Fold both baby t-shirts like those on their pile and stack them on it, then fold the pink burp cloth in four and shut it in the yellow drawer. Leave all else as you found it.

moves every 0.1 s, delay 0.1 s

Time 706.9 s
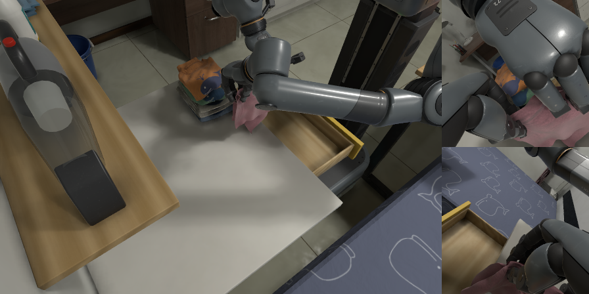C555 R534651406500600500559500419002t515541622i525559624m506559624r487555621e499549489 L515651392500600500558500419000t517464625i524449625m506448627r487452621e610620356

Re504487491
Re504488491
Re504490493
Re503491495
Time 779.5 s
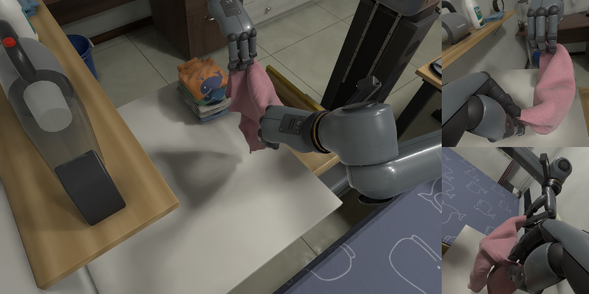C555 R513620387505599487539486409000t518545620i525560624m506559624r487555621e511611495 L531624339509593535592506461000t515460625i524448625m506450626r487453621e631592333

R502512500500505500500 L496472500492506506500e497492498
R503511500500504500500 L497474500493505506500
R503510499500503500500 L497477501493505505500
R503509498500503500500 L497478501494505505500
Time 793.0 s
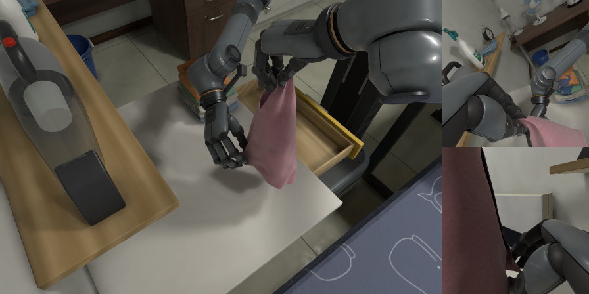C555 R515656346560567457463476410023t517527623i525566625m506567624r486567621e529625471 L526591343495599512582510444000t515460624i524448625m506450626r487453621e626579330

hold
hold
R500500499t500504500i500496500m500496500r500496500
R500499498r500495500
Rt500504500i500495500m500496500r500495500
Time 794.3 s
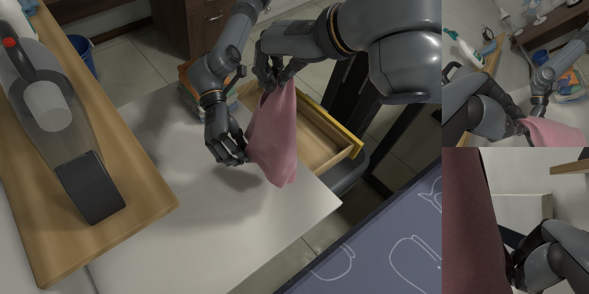C555 R515655346560567457463476410000t517537624i524553625m506554625r487552621e529625470 L526591343495599512582511444000t515460624i524448625m506450626r487453621e626579330

Rt500506500m500495500
Rt501506498m500498499
Rt502515495i499490497m500496498r500499500
Rt503523491i499485494m500493496
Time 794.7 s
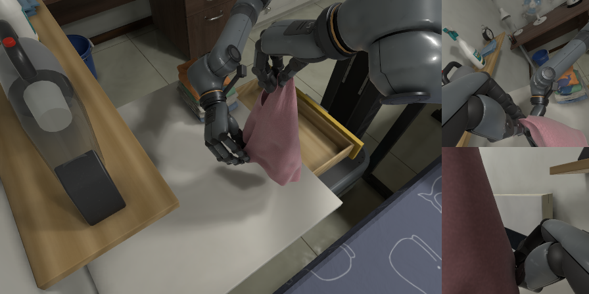C555 R515655346560567457463476410000t516537624i524552625m506551625r487548621e529625470 L526591343495599512582511444000t515460624i524448625m506450626r487453621e626579330

Rt503525490i499484493m500492496
hold
hold
hold
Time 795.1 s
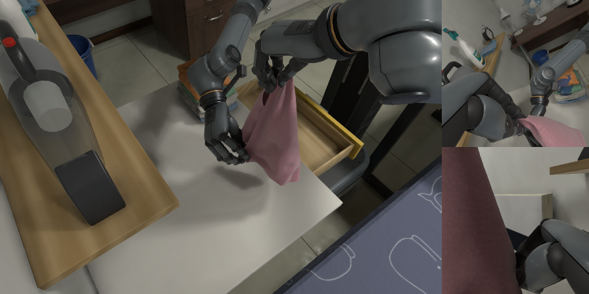C555 R515655346560567457463476410000t515538624i524549624m506550625r487548621e529625470 L526591343495599512582511444000t515460624i524448625m506450626r487453621e626579330

hold
hold
hold
hold
hold
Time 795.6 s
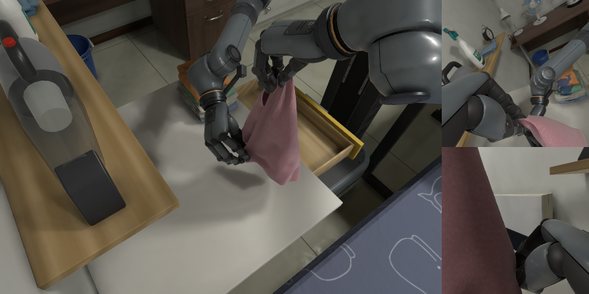C555 R515655346560567457463476410000t515538624i524549624m506550625r487548621e529625470 L526591343495599512582511444000t515460624i524448625m506450626r487453621e626579330

hold
hold
hold
hold
R497495499501498502500 L504498504499501501500
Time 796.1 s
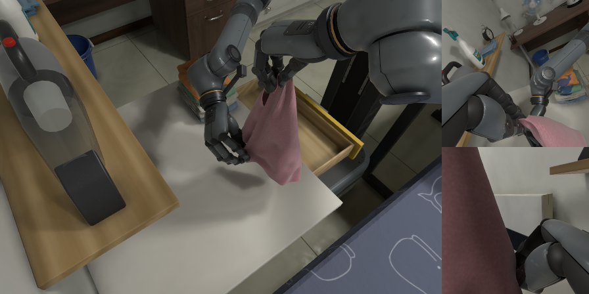C555 R515655346560567457463476410000t515538624i524549624m506550625r487548621e529625470 L526591343495599512582511444000t515460624i524448625m506450626r487453621e626579330

R494491497503497504500 L507496509497502501500
R493487496503496506500 L509495512496502501500
R492485496503495507500 L510495514496502502500
R491484497504495508500 L511496516496503502500
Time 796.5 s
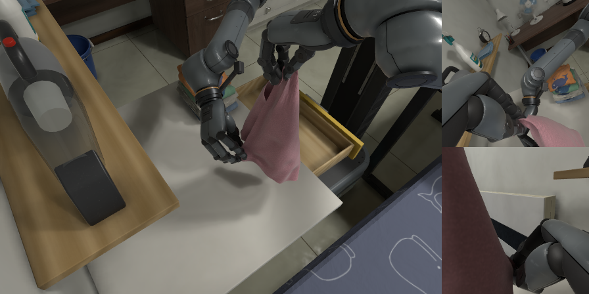C555 R513652344558572462469476408000t515538624i524549624m506550625r487548621e526622468 L529590347494600507581509442000t515460624i524448625m506450626r487453621e629578330

R490482498505494509500 L512497518496503502500
R490482499505494510500 L513499521496503503500
R490481499505494511500 L513500524495504503500
R491480501505493512500 L512501526495505503500
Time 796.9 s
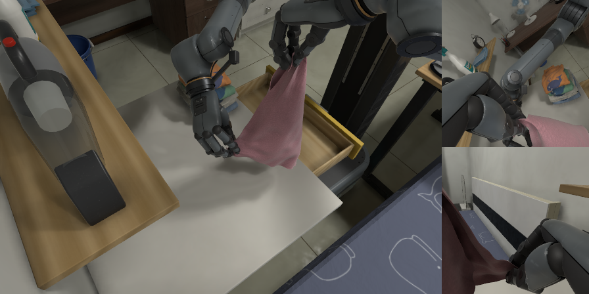C555 R508644344550582472480480404000t515538624i524549624m506550625r487548621e521615464 L534589355490599501578509437000t515460624i524449625m506450626r487453621e634577330

R490479502505492513500 L512502528495505504500
R490481504504492514500 L511504528495505504500
R490481505504492514500 L510505529495505504500
R491481506504492515500 L509508529495505503500
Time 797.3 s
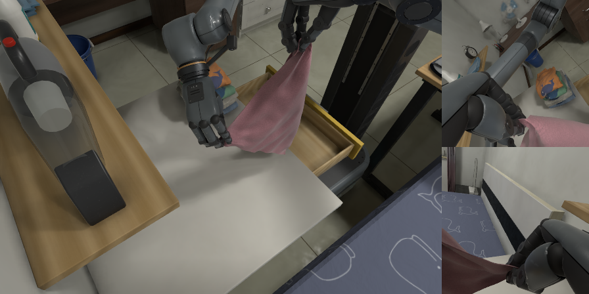C555 R503636345535592483495484401000t515539624i524549624m506550625r487548621e516607461 L538590367484599494572507431000t515459624i524449625m506449626r487453621e639577330

R491481507503492515500 L509511528495505503500
R492483508502492515500 L507515527495505503500e503506500
R491483508502492516500 L506517526495504503500e499508501
R492484509501492515500 L505518525496504503500e499508501
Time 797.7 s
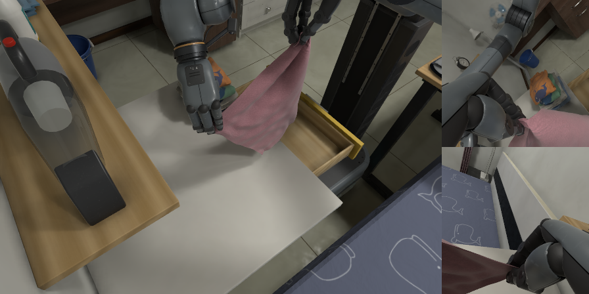C555 R498629349515598490510488401000t514539624i524549624m506550625r487548621e512600461 L541596378479597487567505426000t515459624i524449625m506449626r487453621e641578330

R493484509501492515500 L504519523496504503500
R495487510501492514500 L503519521496504502500
R494487510500493513500 L503518518497504502500
R495488510500493512500 L502518515497503502500
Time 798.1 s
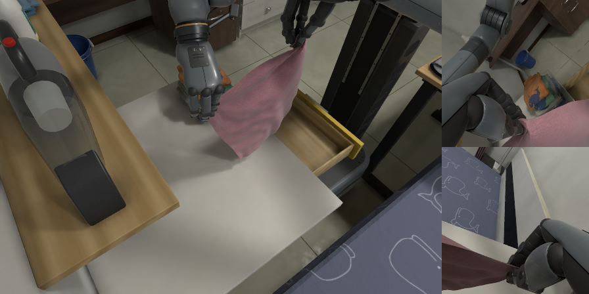C555 R495622353494599492524493403000t514539624i524548624m506550625r487548621e509596464 L543604388474595482562502422000t514459624i524449625m506449626r487453621e639581331

R496489509500494512500 L501518514497502502500
R497490509500495511500 L501516513498502502500
R497491508500495509500 L501515511498502501500
R497493507499496508500 L501513508498502501500
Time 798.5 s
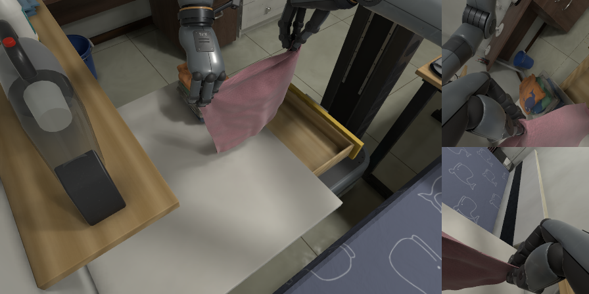C555 R493617357478597490533498406000t514539624i524548624m506550625r487548621e506594467 L543611393471593480560501420000t514459624i524449625m506449626r487453621e638584331

R498494506499497507500 L501511507
L501506505500501500500
L501502502
R499500500
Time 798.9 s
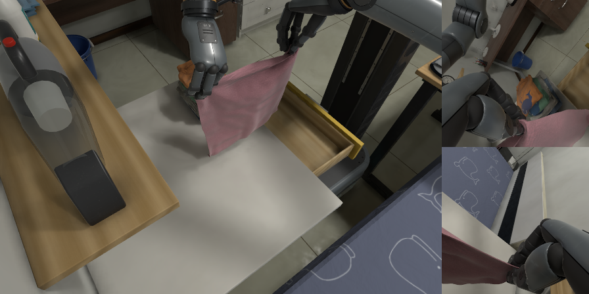C555 R492615359471595488537500407000t514539624i524548624m506550625r487548621e505594470 L543615396469593478558500418000t514459624i524449625m506449626r487453621e637586332

R499500500500500500500
hold
hold
hold
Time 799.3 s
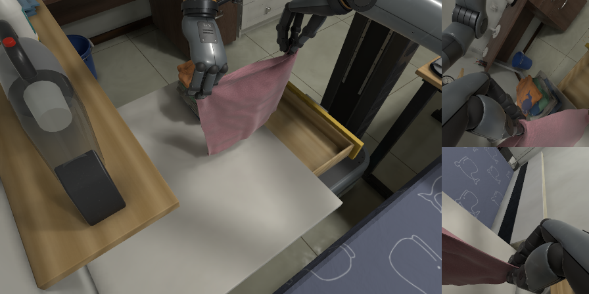C555 R492615359471595488537500407000t514539624i524548624m506550625r487548621e505594470 L543615395469593479558500418000t514459624i524449625m506449626r487453621e637586332

hold
hold
hold
hold
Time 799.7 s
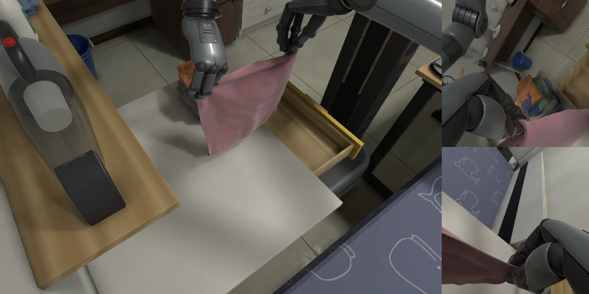C555 R492615359471595488537500407000t514539624i524548624m506550625r487548621e505594471 L543615395469593479558500418000t514459624i524449625m506449626r487453621e637586332

hold
hold
hold
hold
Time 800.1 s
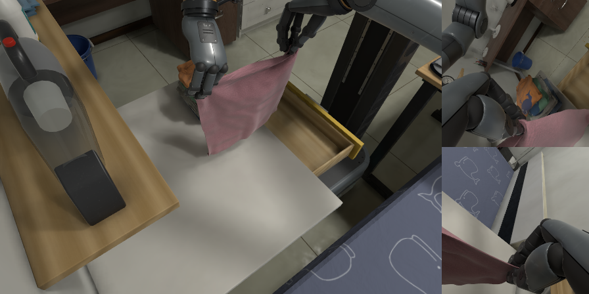C555 R492615359471595488537500407000t514539624i524548624m506550625r487548621e505594471 L543615395469593479558500418000t514459624i524449625m506449626r487453621e637586332

hold
hold
hold
hold
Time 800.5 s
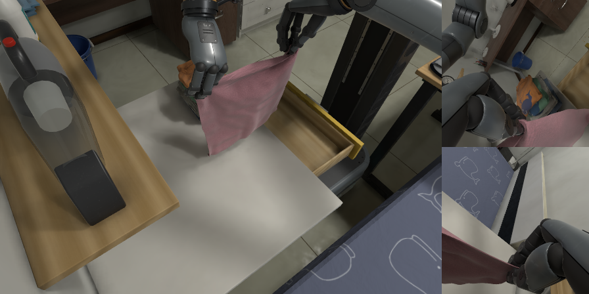C555 R492615359471595488537500407000t514539624i524548624m506550625r487548621e505594471 L543615395469593479558500418000t514459624i524449625m506449626r487453621e637586332

hold
hold
hold
hold
